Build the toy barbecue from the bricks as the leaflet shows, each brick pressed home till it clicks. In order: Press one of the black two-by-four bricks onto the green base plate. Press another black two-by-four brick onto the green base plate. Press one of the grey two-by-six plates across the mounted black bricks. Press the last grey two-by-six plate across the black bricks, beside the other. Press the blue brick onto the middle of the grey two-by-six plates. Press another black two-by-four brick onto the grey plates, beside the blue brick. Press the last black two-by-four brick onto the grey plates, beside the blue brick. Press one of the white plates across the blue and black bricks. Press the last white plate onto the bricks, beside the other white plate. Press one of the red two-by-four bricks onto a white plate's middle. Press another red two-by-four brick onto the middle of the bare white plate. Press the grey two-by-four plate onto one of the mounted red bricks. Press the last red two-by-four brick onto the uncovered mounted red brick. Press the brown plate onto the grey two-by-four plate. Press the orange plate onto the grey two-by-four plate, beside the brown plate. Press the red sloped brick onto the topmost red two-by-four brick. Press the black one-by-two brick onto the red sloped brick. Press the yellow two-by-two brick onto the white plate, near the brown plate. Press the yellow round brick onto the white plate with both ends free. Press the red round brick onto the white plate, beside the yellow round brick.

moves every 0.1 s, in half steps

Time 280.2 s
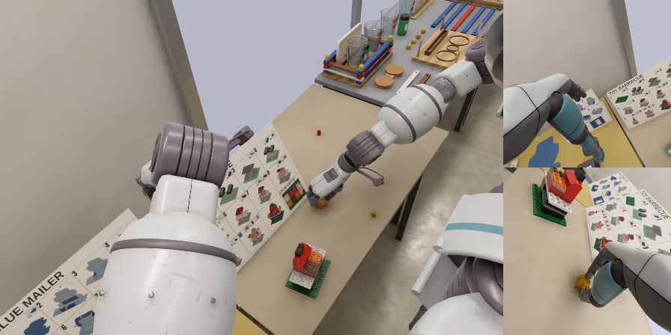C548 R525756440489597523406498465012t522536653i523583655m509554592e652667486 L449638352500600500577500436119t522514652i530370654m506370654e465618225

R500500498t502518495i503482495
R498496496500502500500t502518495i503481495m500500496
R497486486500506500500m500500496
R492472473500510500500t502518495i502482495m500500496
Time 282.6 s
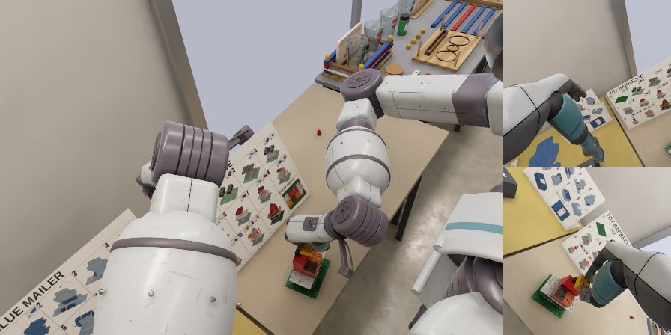C548 R507715372509597523409498542012t521536653i523582655m509556578e558669461 L449638352500600500577500436119t522514652i530370654m506370654e465618225

R485504449500518498500e403412452
R487510457500514500500e431442454
R494524472498510500500e454462469
R497534486e469464480
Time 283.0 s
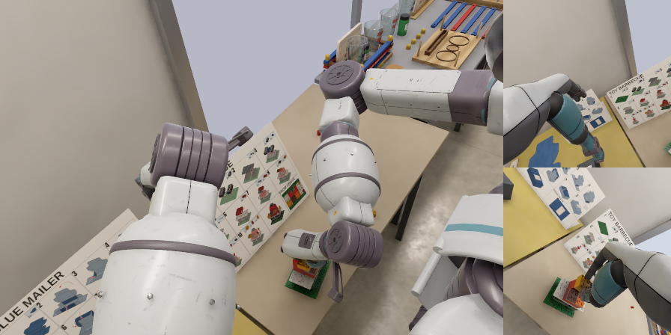C548 R505718364511597523413498550012t521536653i523582655m509556578e542655452 L449638352500600500577500436119t522514652i530370654m506370654e465618225

R500546498e481470489
R500554500e492492494
R500558500e500516494
R500560500e504528494
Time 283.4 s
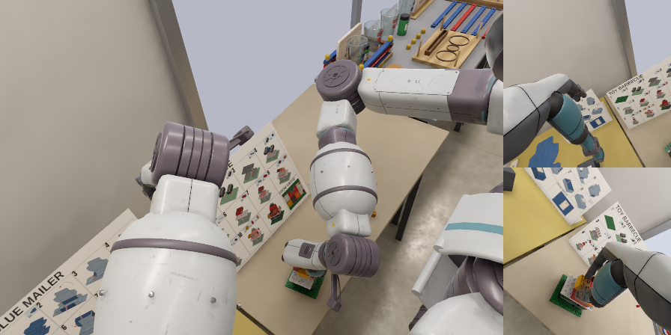C548 R505728364511597523413498550012t521536653i523582655m509556578e540653450 L449638352500600500577500436119t522514652i530370654m506370654e465618225

R500554500e506526496
R500548502e506524496
R500536500e504518496
R502528500
